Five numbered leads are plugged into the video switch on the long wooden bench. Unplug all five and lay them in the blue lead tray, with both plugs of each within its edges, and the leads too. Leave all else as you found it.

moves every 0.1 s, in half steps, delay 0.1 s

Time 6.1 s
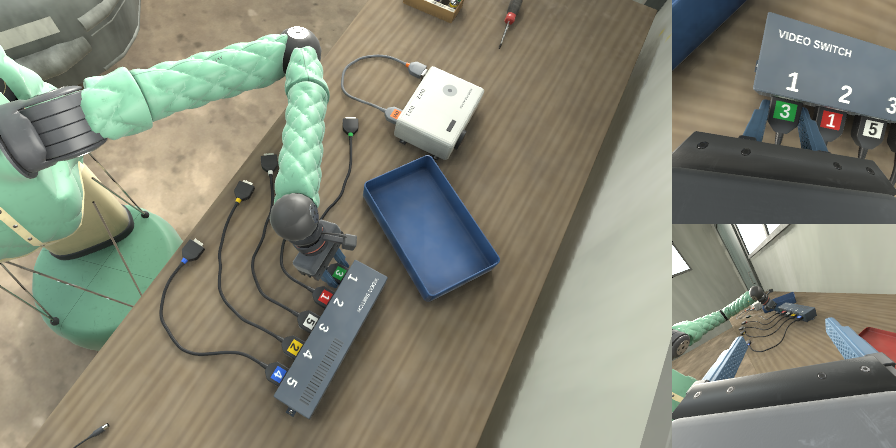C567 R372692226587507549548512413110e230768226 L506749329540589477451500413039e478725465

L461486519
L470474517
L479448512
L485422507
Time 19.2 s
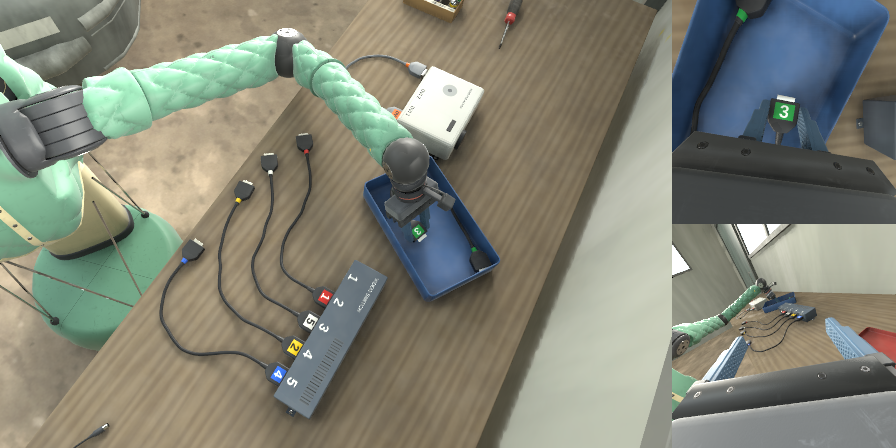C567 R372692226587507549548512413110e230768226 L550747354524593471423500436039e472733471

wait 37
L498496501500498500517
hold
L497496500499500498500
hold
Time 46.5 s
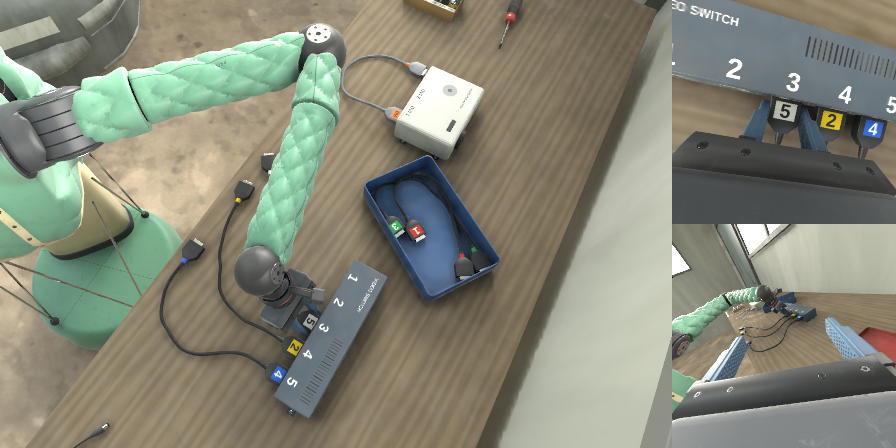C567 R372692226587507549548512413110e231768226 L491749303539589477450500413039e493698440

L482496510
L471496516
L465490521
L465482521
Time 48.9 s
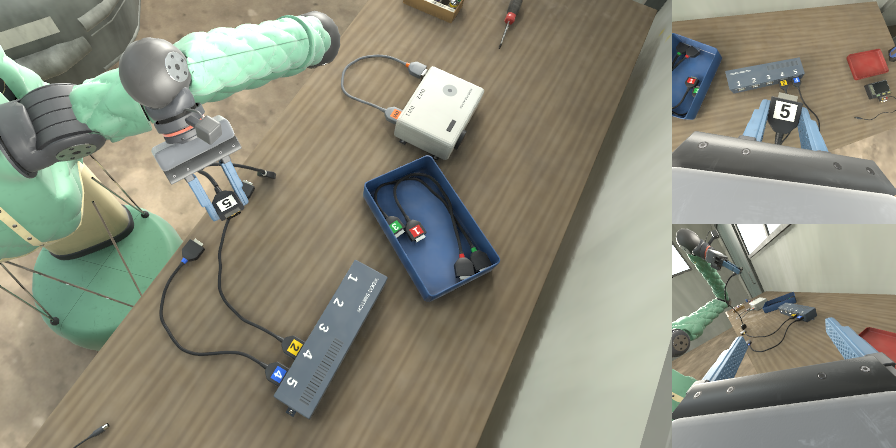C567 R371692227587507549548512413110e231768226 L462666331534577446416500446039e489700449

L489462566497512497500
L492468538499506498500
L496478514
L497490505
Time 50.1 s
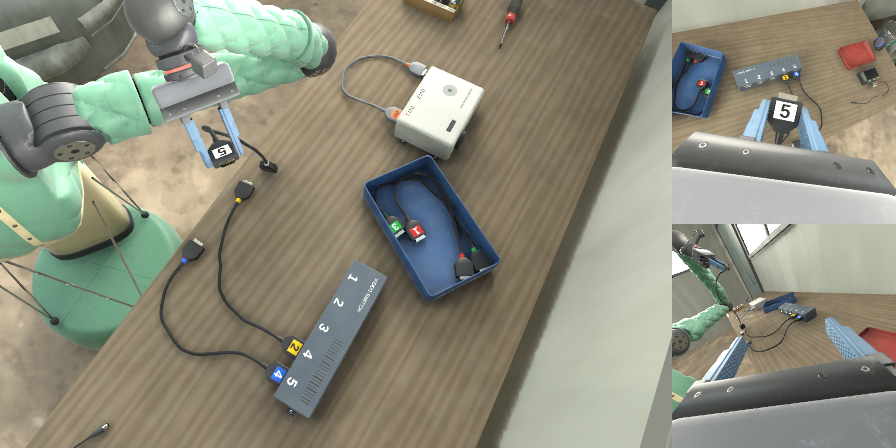C567 R372692226587507549548512413110e231768226 L460658346531574441411500454039e488708451

hold
L498484501
L502468499500502500500
L508446494502506499500
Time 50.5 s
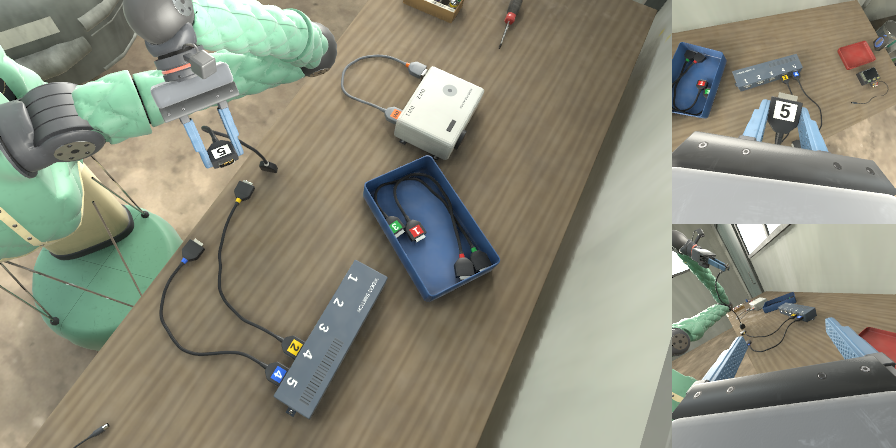C567 R371692226587507549548512413110e231768226 L460658346531574441411500454039e488708451

L518426488500508500500
L528412480499512498500
L535408476499516498500
L541422474500518500500
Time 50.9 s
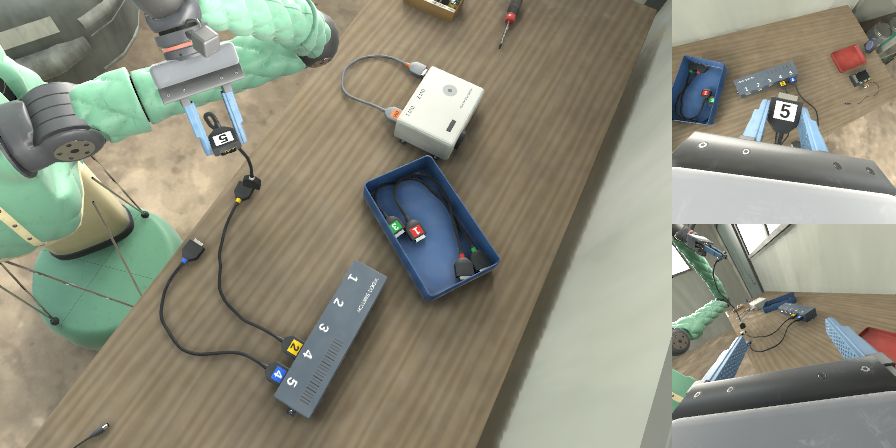C567 R371692226587507549548512413110e231768226 L464644343527574439409500459039e489697449

L544442472500520500500
L554464465499524498500
L563484461499526498500
L574494455499530498500
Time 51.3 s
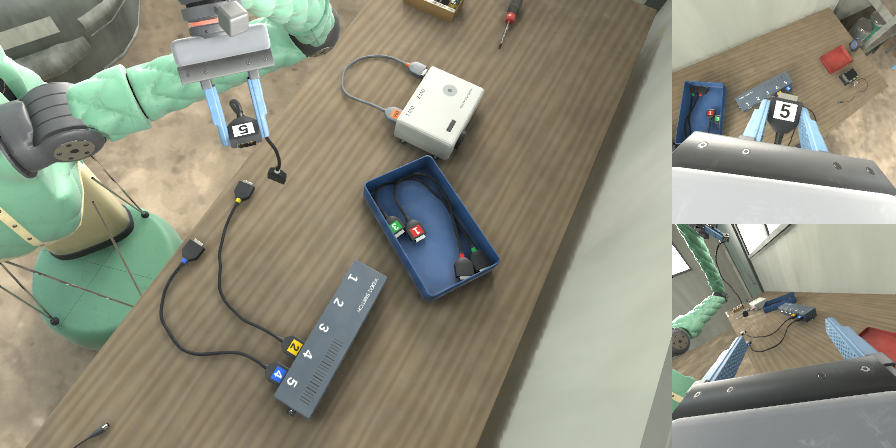C567 R371692226587507549548512413110e231768226 L475631336517575436403500474039e489688447

L580494449499534498500
L580496447499536498500e507480476
L583496447499536498500e509476470
L586498444500536500500e508464465
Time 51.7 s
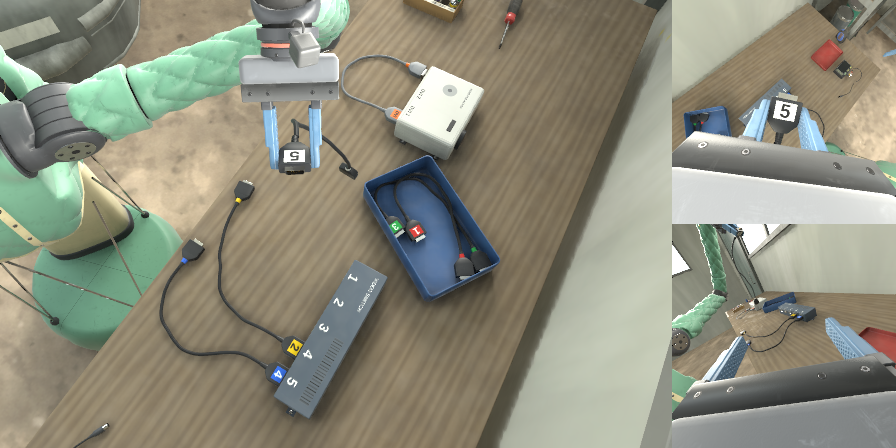C567 R372692226587507549548512413110e230768226 L489631327504574433400500494039e490685444

L583496447500534500500
L571494457499530498500
L560494463499526498500
L549498468499522498500
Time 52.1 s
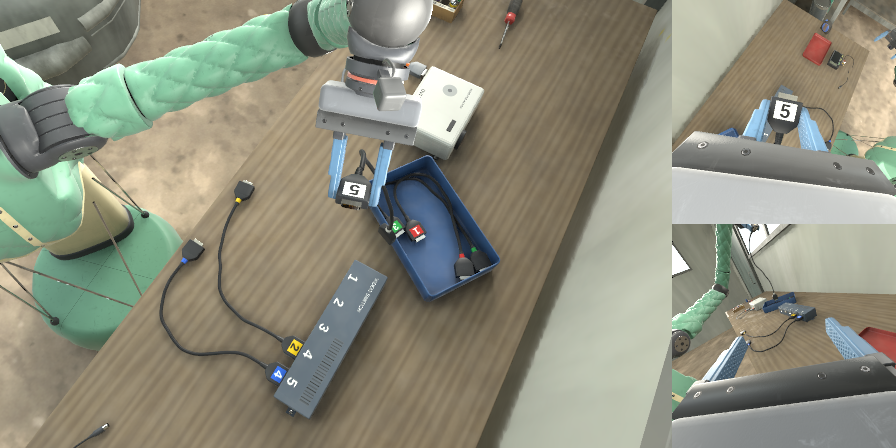C567 R372692226587507549548512413110e230768226 L507631316486574435402499520039e491677438

L537504469500518497500
L523520462500516497500
L507538452500516500500
L485558445500512500500
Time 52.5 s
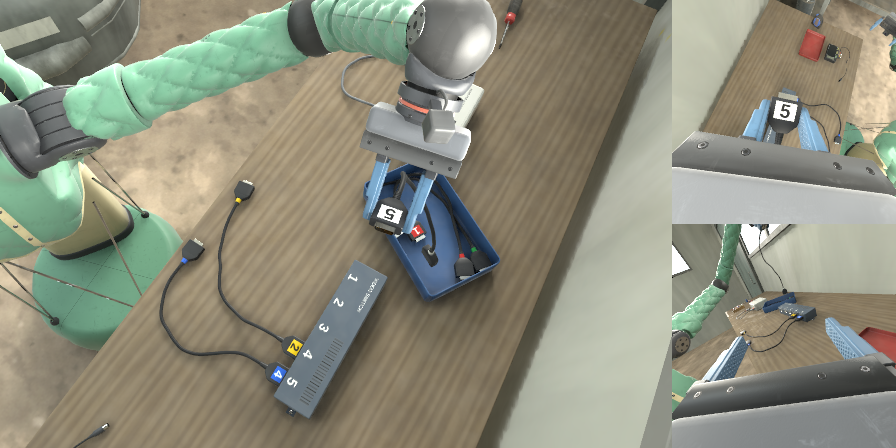C567 R371692226587507549548512413110e230768226 L518633307476574438407500537039e492671432

L470572445500508500500e509518485
L460576455500502500500e507528496
L462578469500498500500e505530506
L482574494500490500500e502542519
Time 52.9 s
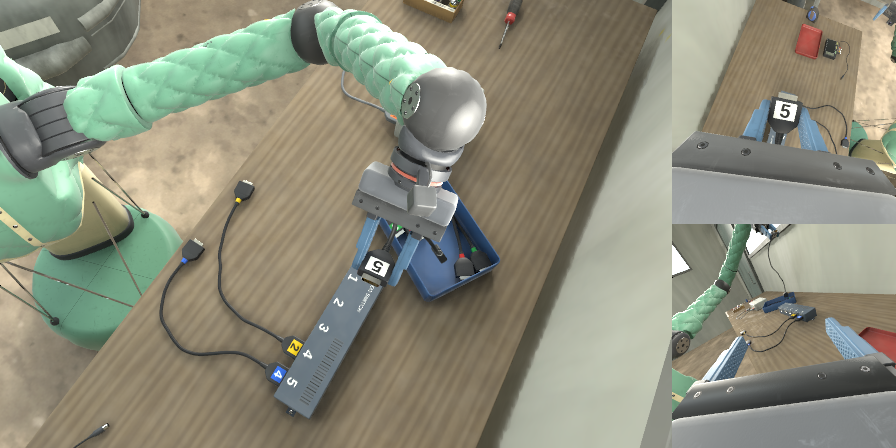C567 R372692226587507549548512413110e230768226 L515646297471574440410500543039e493674430

L508572522500484500500
L533568546502480499500
L548566561502476499500
L556566568502474499500
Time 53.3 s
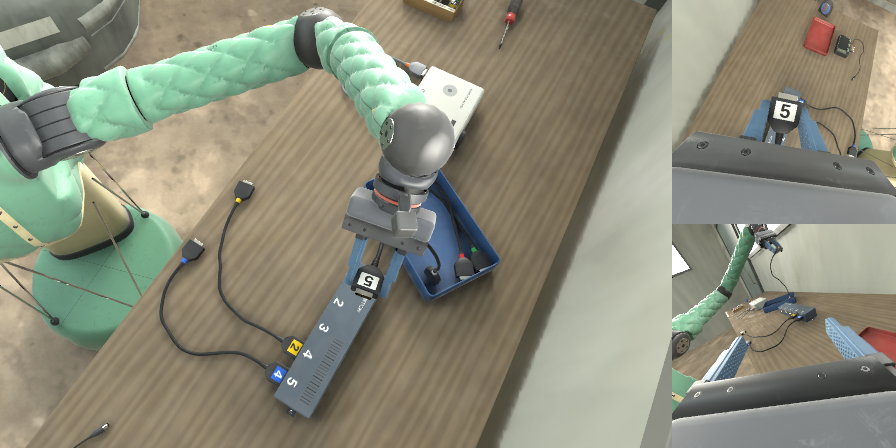C567 R371692226587507549548512413110e230768226 L515664298478575437406500533039e493686437

L553564568502474499500
L553566568502474499500
L556566568502472499500
L556566568502472499500e479566541
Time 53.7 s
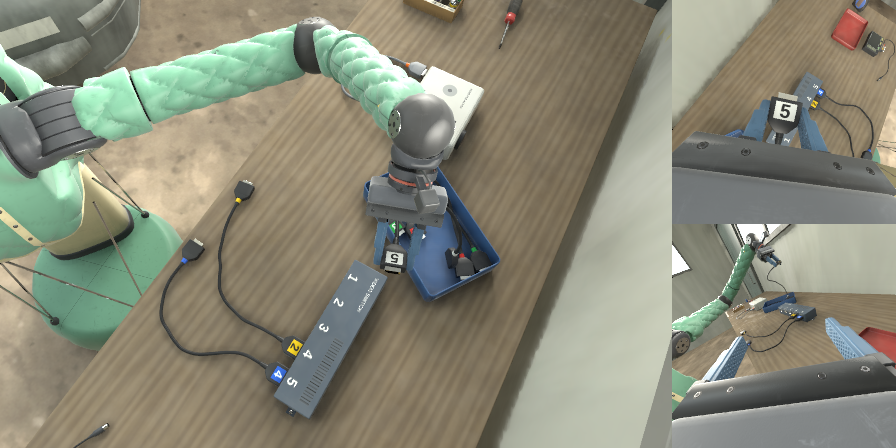C567 R371692226587507549548512413110e230768226 L527679312490575435401500515039e490702448

L553566568502474499500e476560540
L553566568502474499500e475556539
L555564566500474500500
L554570562504476502500
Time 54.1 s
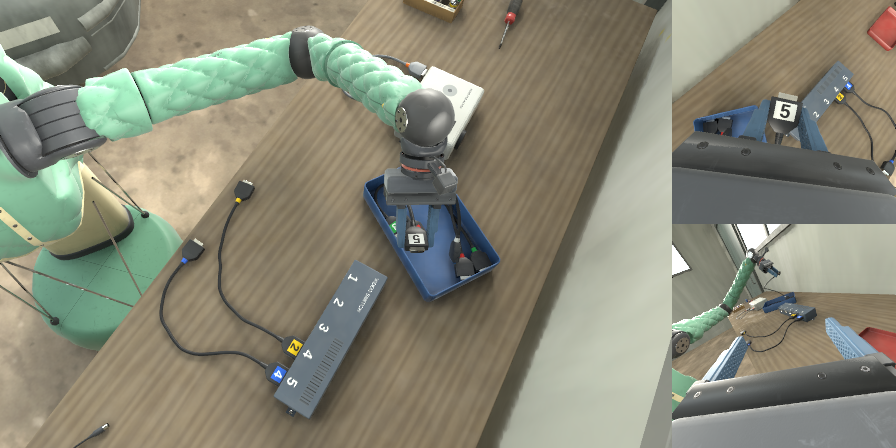C567 R371692227587507549548512413110e230768226 L539694326503576435400500495039e484717457

L548572551510478502500
L541580534518478503500
L537588519525480502500
L530592509531482506500e511468491
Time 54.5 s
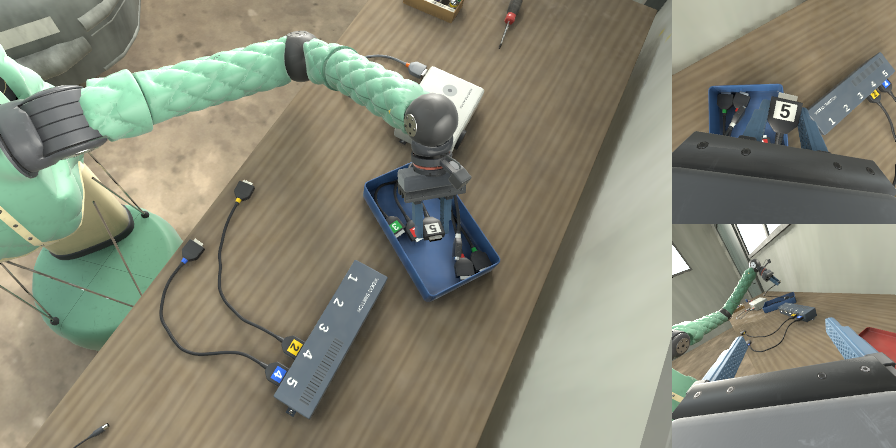C567 R372692226587507549548512413110e230768226 L550710337512580441402499478039e480725462

L528594506530482509500e516460484
L521588506526484507500e513468487
L513580510521486506500e510478490
L500568516511486504500e498496504
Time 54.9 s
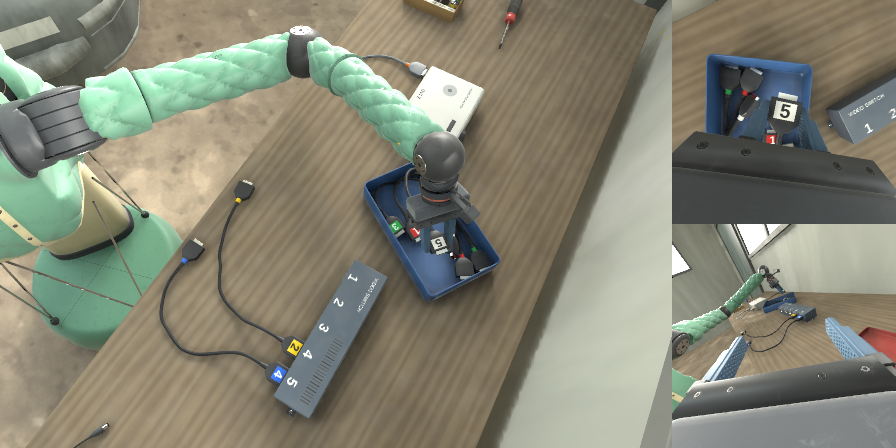C567 R372692226587507549548512413110e230768226 L556730339514591461406500466039e482720460

L489560522504486502500
L483552524499488498500
L482546522499490498500
R498498501 L487532516499494498500
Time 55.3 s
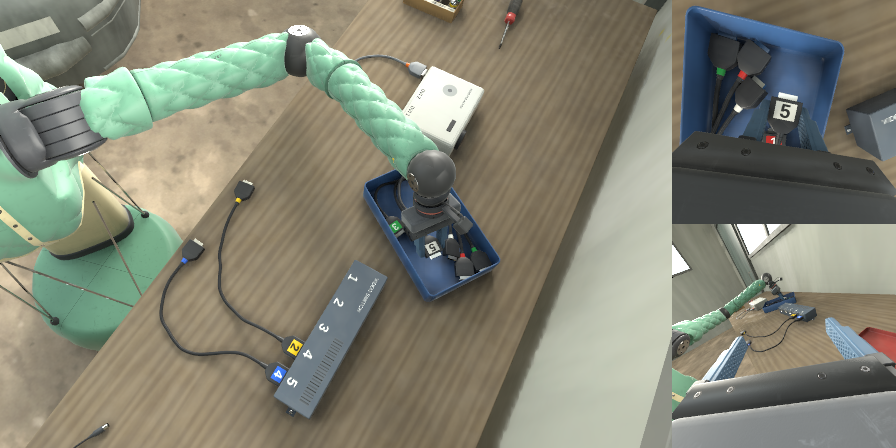C567 R371692226587507549548512413110e230768226 L555745343516593467410500457039e479723464

L490520510499496498500
L494506505
hold
L498496501
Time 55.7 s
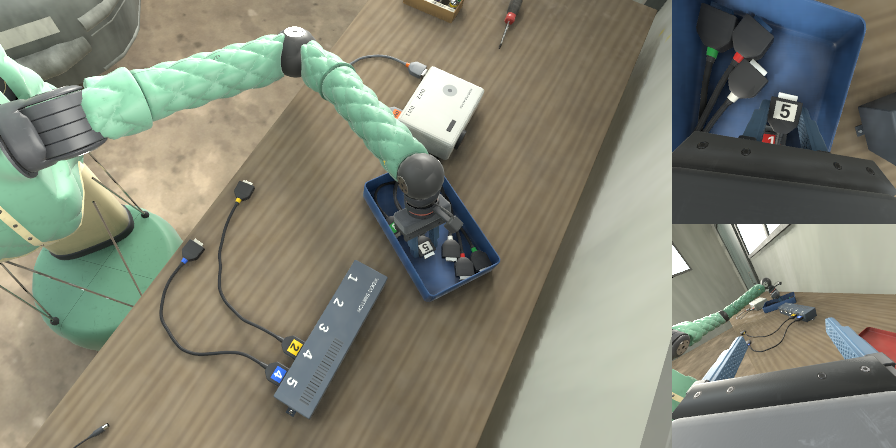C567 R372692226587507549548512413110e230768226 L554750345518593467411501453039e477727467

hold
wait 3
L497494500500500500517
hold
L498496501
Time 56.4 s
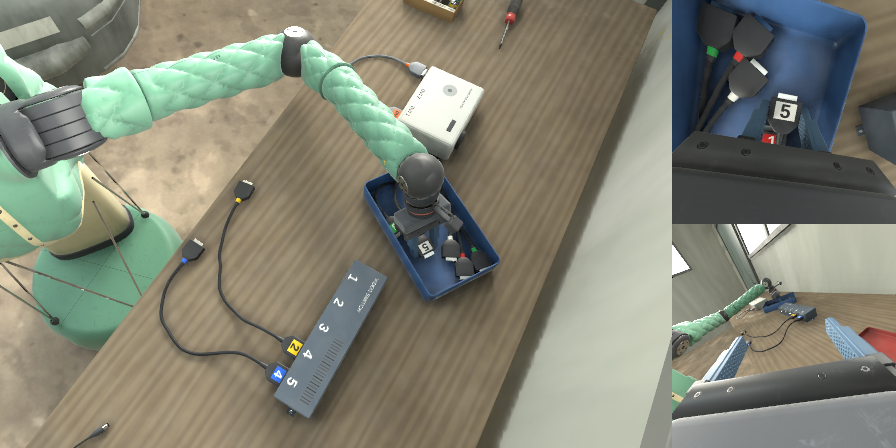C567 R372692227587507549548512413110e230768226 L554750345518593467412500453051e477727467

hold
hold
L496482501
L496464501
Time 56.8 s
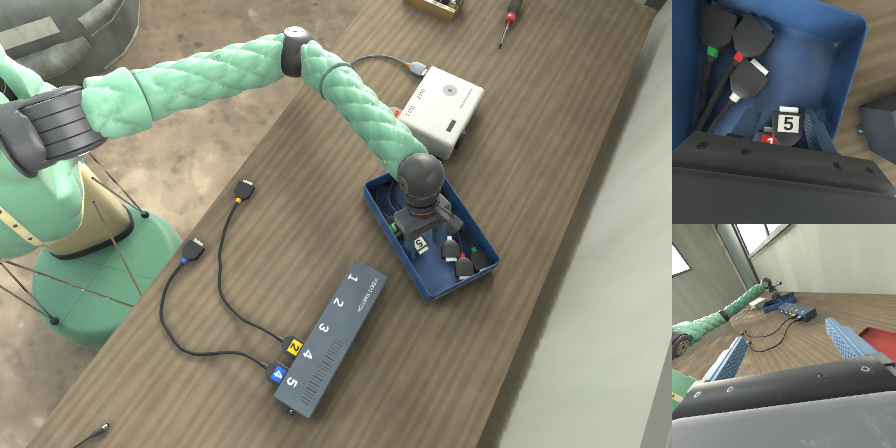C567 R372692227587507549548512413110e230768226 L554750345518593467412500453056e477727467

L497438500
L498416501500498500500
L489402493500494500500
L475404482499490498500e521464478
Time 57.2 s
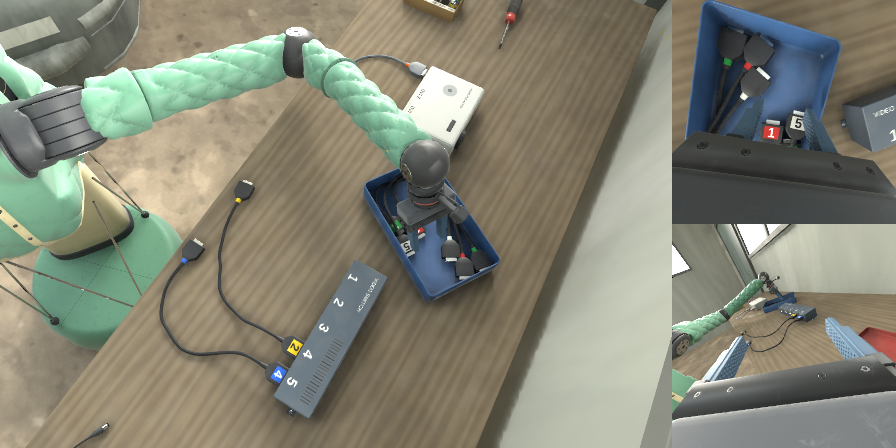C567 R372692227587507549548512413110e230768226 L554737345518593467412500452056e478726465

L451428465499486498500e518468480
L427468449499482498500e513478484
L414490439499482498500e513476484
L408498436496482498500e515472480
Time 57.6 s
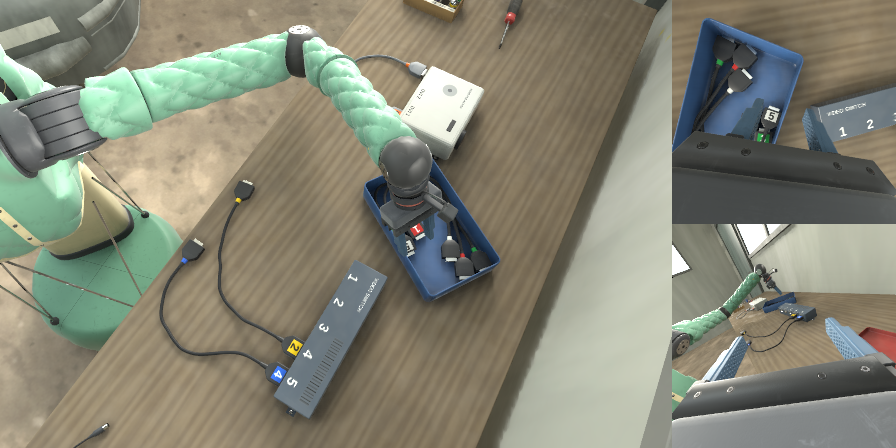C567 R372692226587507549548512413110e230768226 L542725336523592468418501443056e481721461

L408498436496482498500e516470479
L407496434497482500500
L411496436499482498500
L411496436499482498497
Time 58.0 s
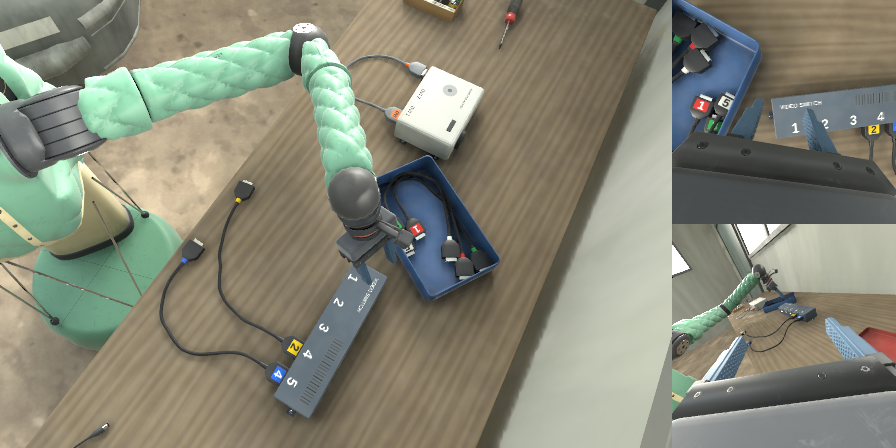C567 R372692226587507549548512413110e230768226 L523725322528591470426501432056e484715458

L409496437497482500500
L409496437497482500500
L408494436496482498500
L409494437497482497500
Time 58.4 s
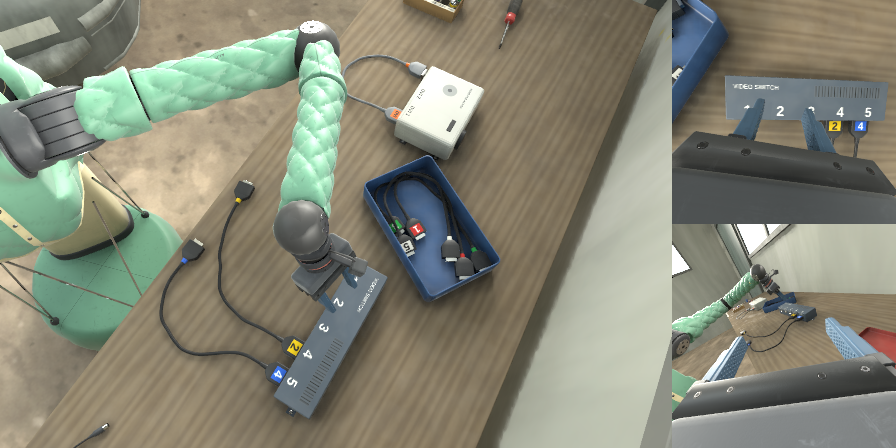C567 R372692226587507549548512413110e230768226 L505725309533590473436501423053e489705448

L409496437499482498500e527418416
L409496437497482500500e523420408
L423512447497486500500e518436418
L443528462499490498500e512452433
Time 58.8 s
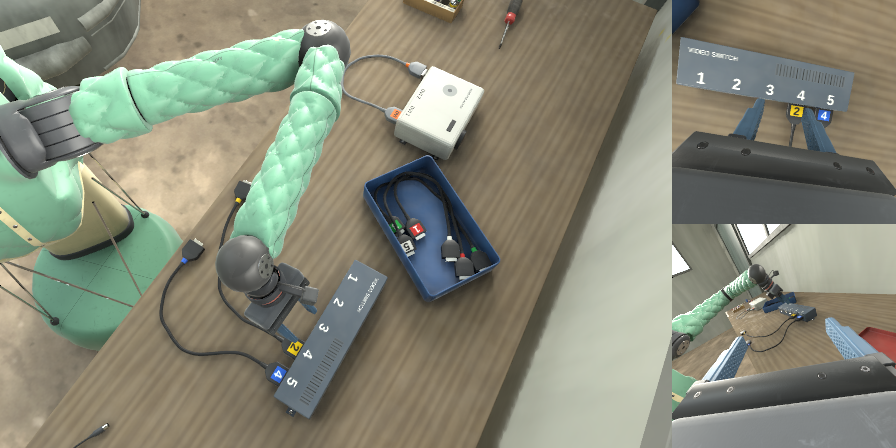C567 R372692226587507549548512413110e231768226 L486726295538589476447500415053e494689433

L468538480500494500500e506466454
L486534493e502478477
L496518501e501490492
L497504503e502498493
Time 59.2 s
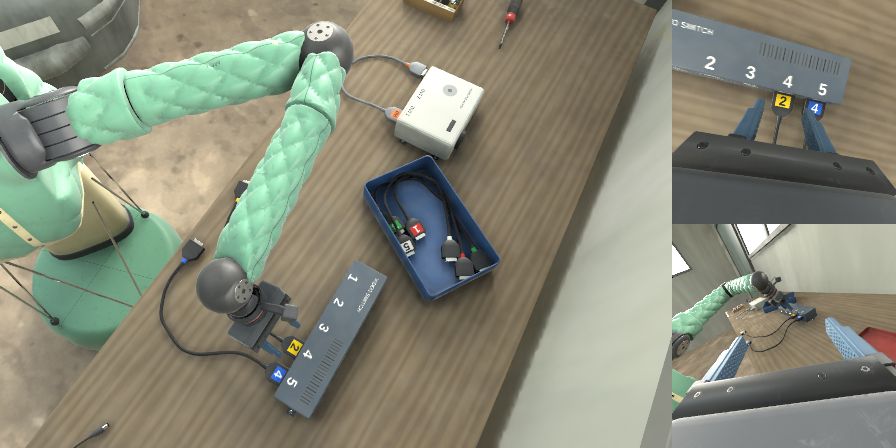C567 R372692226587507549548512413110e231768226 L481733291539589478451500413053e496682425

hold
hold
R497498500 L497496500
hold
L500502500
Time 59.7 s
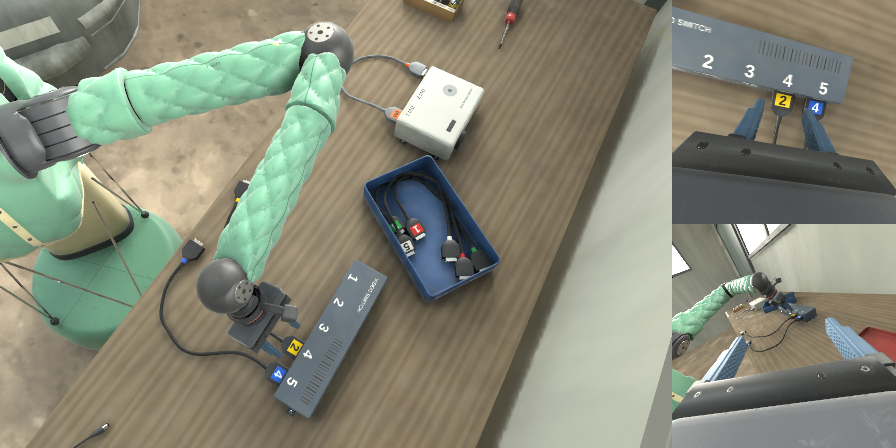C567 R371692226587507549548512413110e230768226 L481734291539589478450500413053e496683425

L504518499
L506534498
L507546496
L509548495e503492485
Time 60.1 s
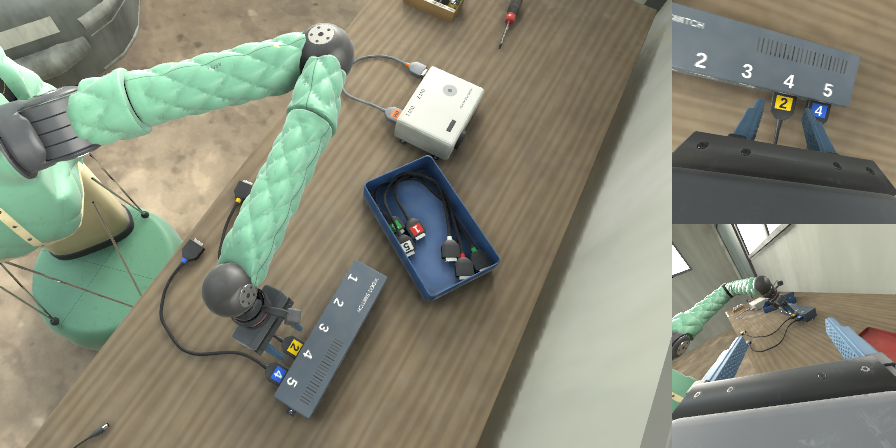C567 R371692226587507549548512413110e231768226 L482738291539589478450500413053e496683424

L507540496e502486483
L506530498
L502520499
L500510500
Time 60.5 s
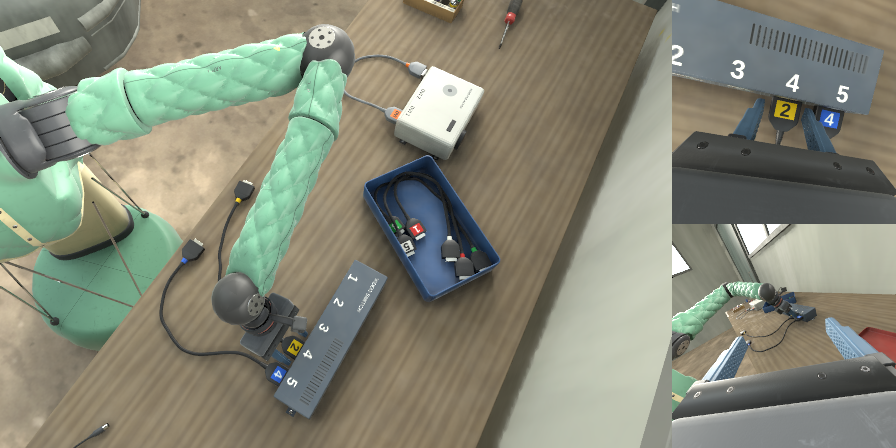C567 R371692226587507549548512413110e230768226 L484748290539589478450500413053e496682423

hold
hold
L498496501499500498460
L498496501499500498460
L498496501500500500460
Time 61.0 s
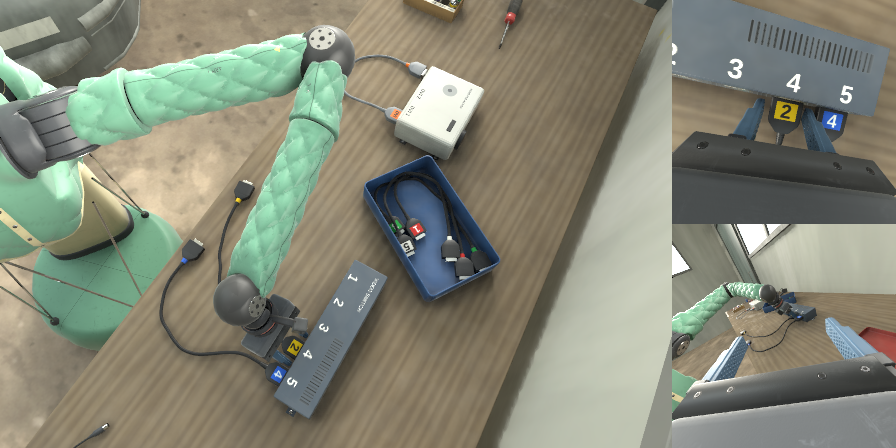C567 R371692226587507549548512413110e230768226 L484749290539589477450500413053e496683423

L498496501500500500460
L498496501500500500490
L498496501500500500490
L498496501500500500490
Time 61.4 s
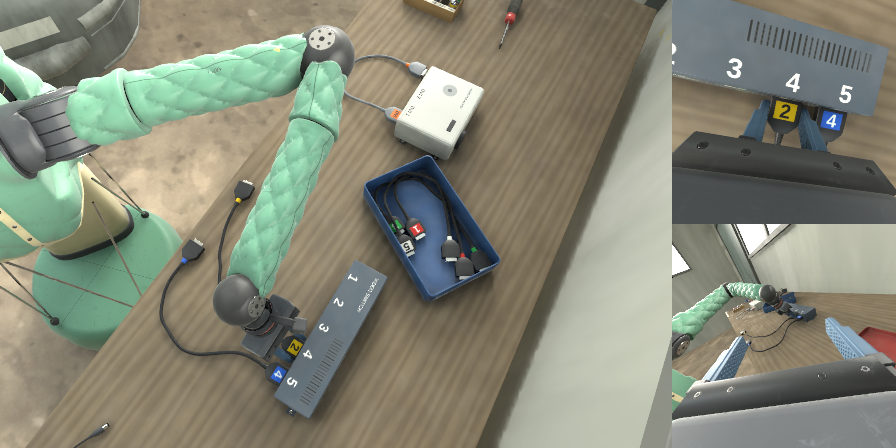C567 R371692226587507549548512413110e230768226 L484749290539589477450500413039e496683423

L494496502
L488496507
L479496512
L468494518
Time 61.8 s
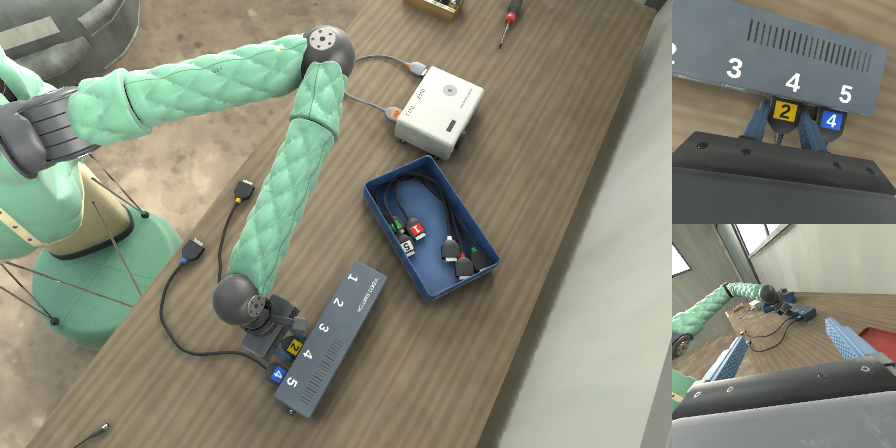C567 R372692226587507549548512413110e231768226 L484749290540589477450500413039e496683423

L463488521
L470476517
L478454511
L484428508
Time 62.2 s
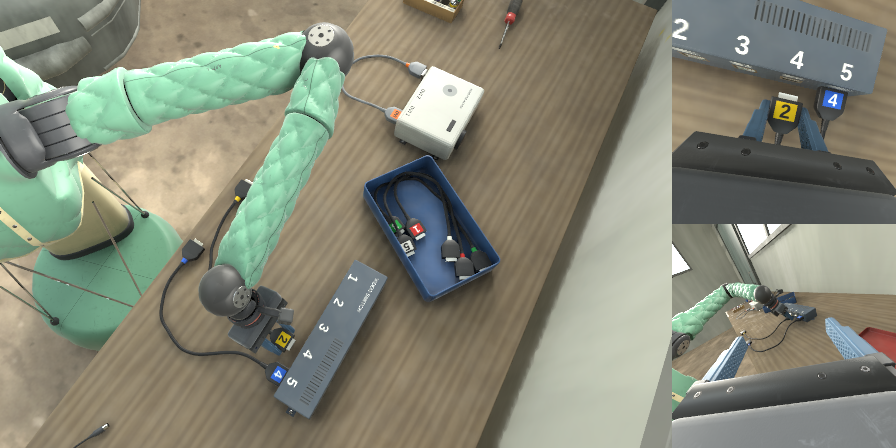C567 R371692227587507549548512413110e230768226 L478747293539589477450500413039e496683425

L485406507500502500500
L482390507499504498500e497478503
R497496503 L479388507498510494500e497480503
L475392508496516493500e495480504
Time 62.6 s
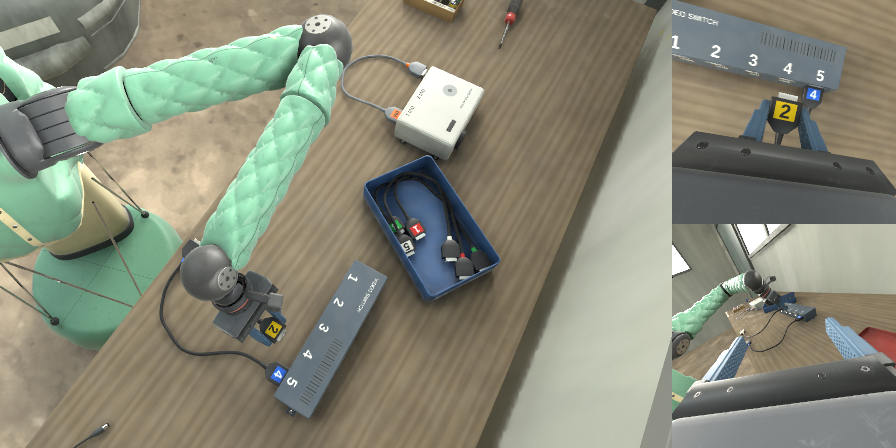C567 R371692226587507549548512413110e230768226 L474726295540588475448499415039e495680427

L472392507495518491500e495480504
L472390507494518492500
L472390507494520492500
L472392510494520492500
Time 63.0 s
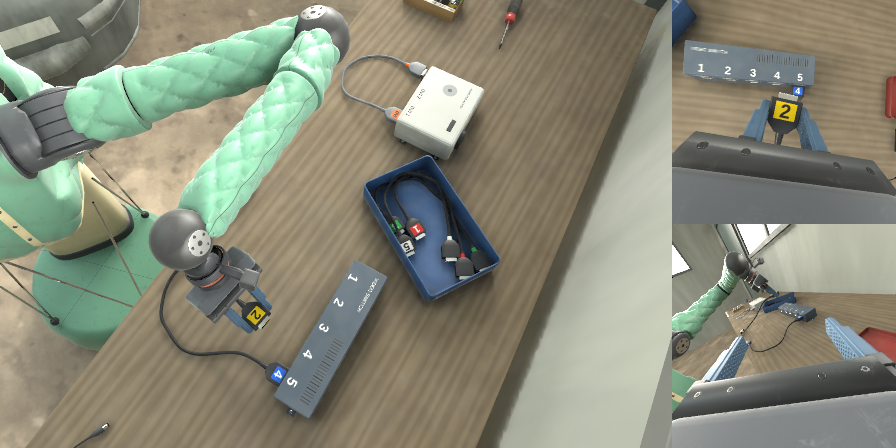C567 R372692226587507549548512413110e231768226 L469704296541585466437499422039e494677429

L470396514494520492500
L468400524494520492500
L470410543492518494500
L469416560492518494500
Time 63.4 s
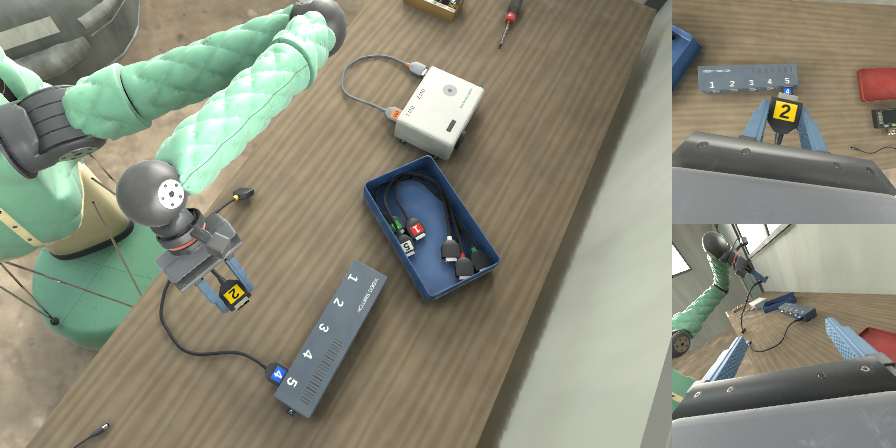C567 R371692226587507549548512413110e231768226 L463683300540581456426500432039e492674433

L469426572492518494500
L469428575492518494500
L471430568493516495500
L475432557496514495500
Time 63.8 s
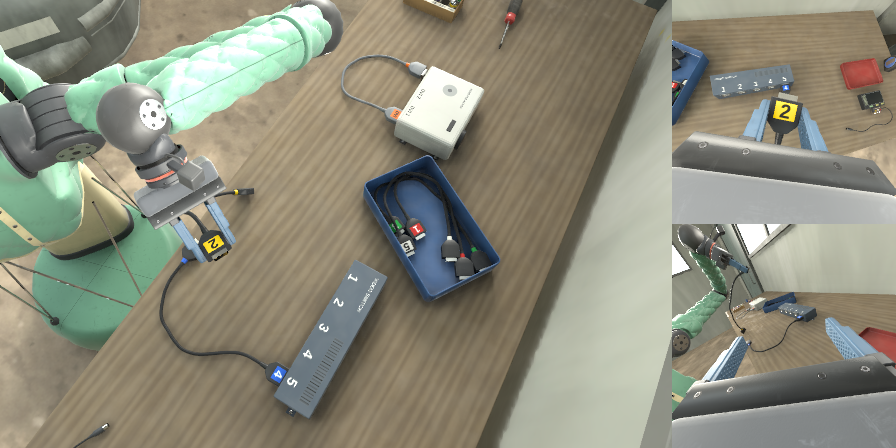C567 R372692227587507549548512413110e231768226 L458668315537576446418499443039e490682441

L484446537499508498500
L490464519500504500500
hold
hold
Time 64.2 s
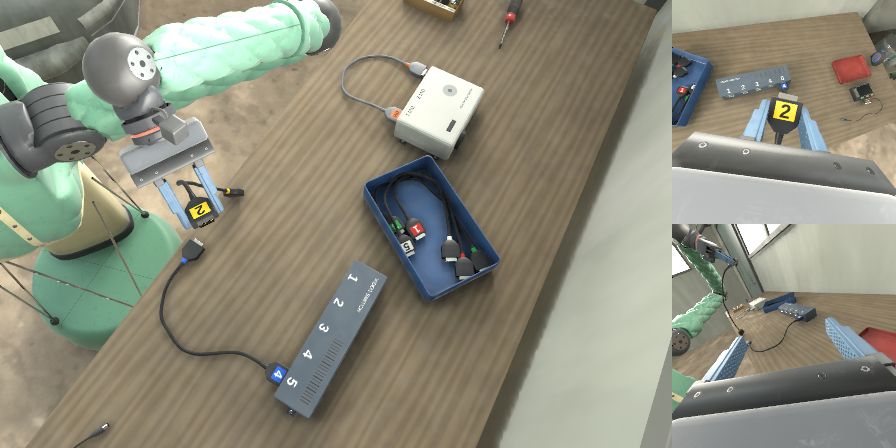C567 R371692226587507549548512413110e231768226 L455658321535574443415499447039e490684444

hold
hold
hold
hold
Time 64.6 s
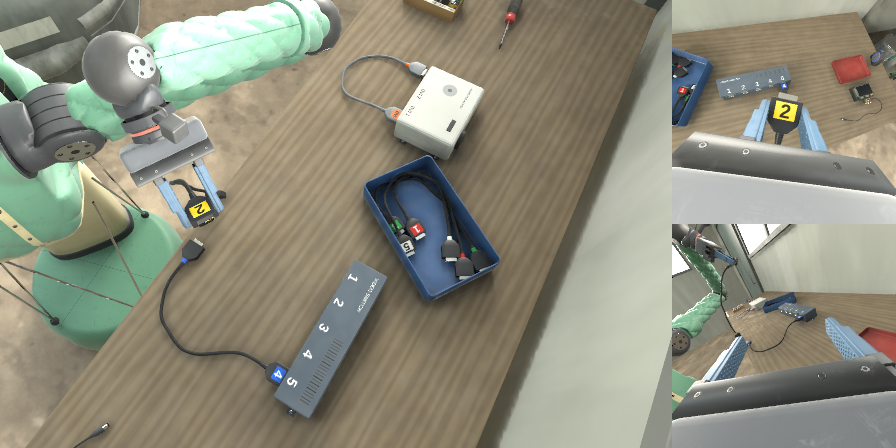C567 R372692226587507549548512413110e231768226 L455658321535574443415499447039e490684444

L496496501
hold
hold
hold
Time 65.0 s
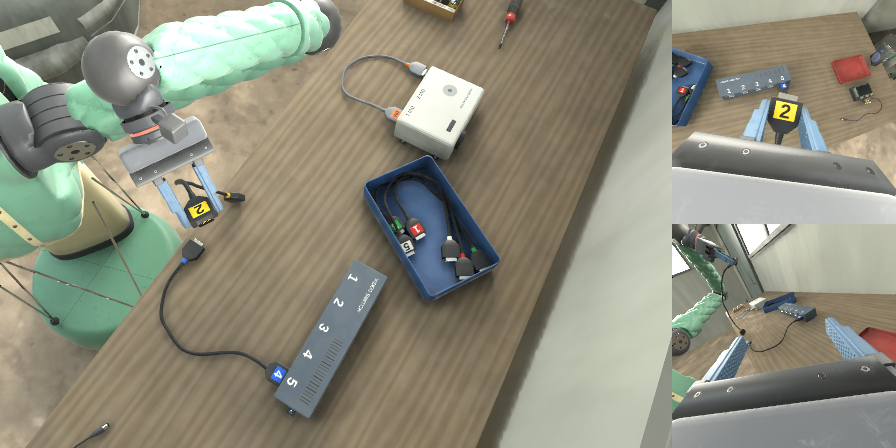C567 R371692226587507549548512413110e231768226 L455658321535574443415500447039e490684444

hold
hold
hold
hold
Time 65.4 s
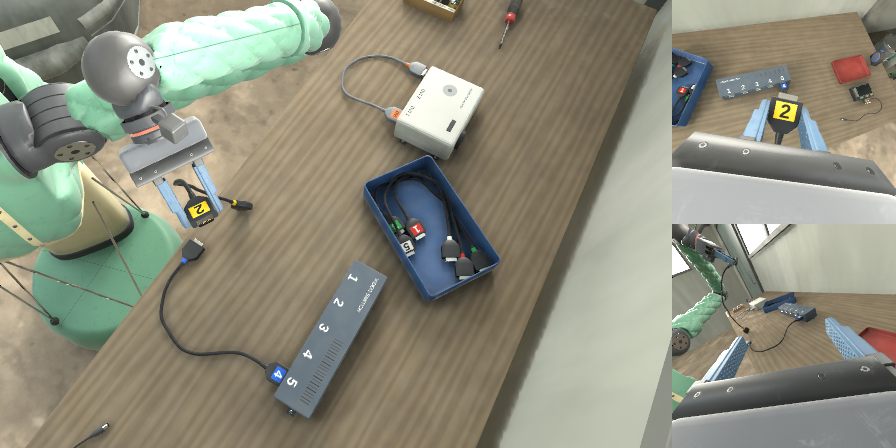C567 R371692226587507549548512413110e231768226 L455658321535574443415499447039e490684444

hold
hold
L497484503
L500468500e502482490
L509444498500504500500e503476485
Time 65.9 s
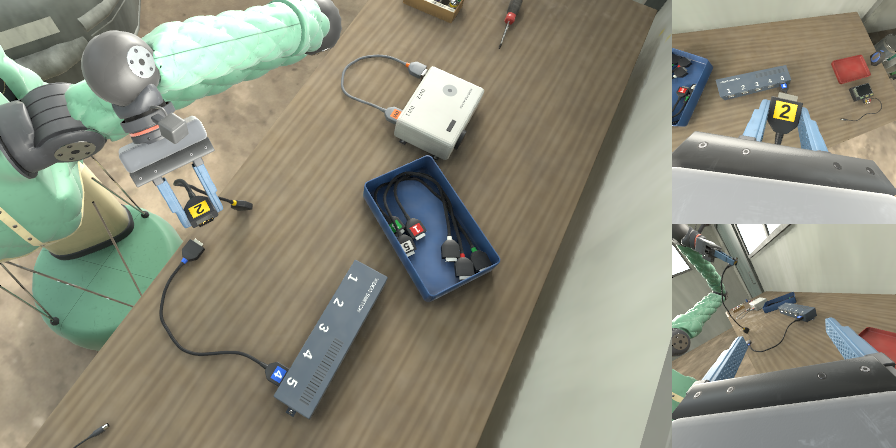C567 R372692226587507549548512413110e231768226 L455657321535574443415499447039e490683444

L521426493500510500500e500468487
L532414492500514500500
L541410490500516497500
L546422490499518498500
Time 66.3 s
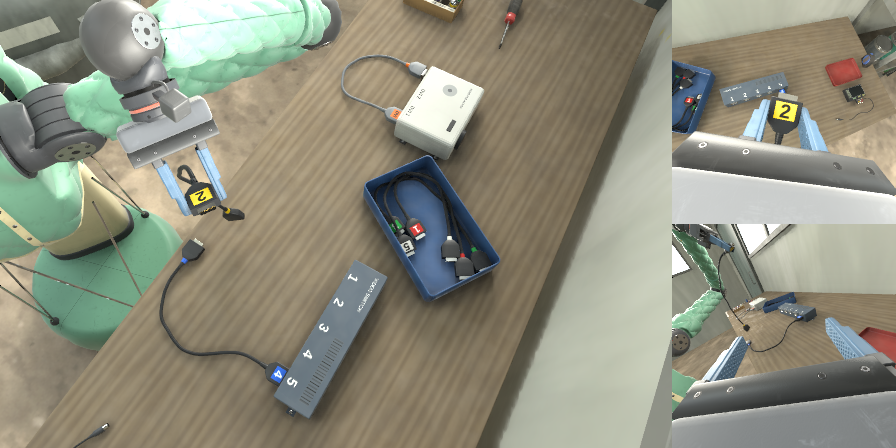C567 R372692226587507549548512413110e231768226 L459644320531575441412499453039e489677442

L552438488500518500500
L561464486500522500500
L573482481499528498500
L583494478499532498500
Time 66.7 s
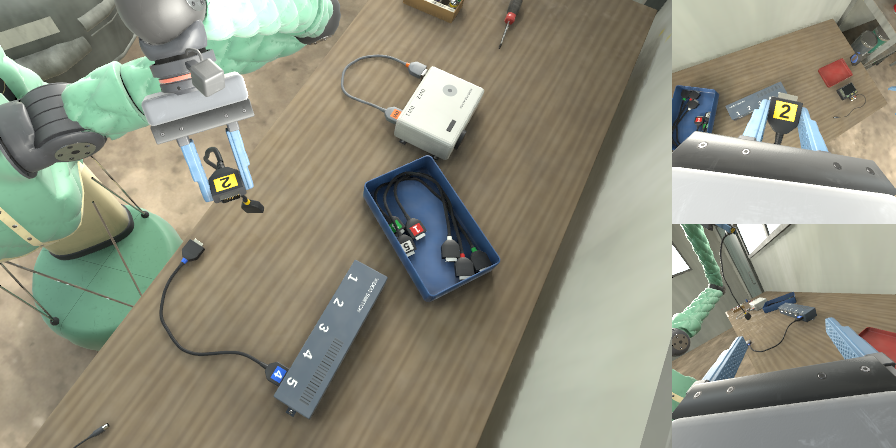C567 R371692226587507549548512413110e231768226 L471631317522575437406499466039e489673441

L590496477500534500500
L593496478500534500500
L593496478499536498500e508500481
L595496476499536498500e508492472
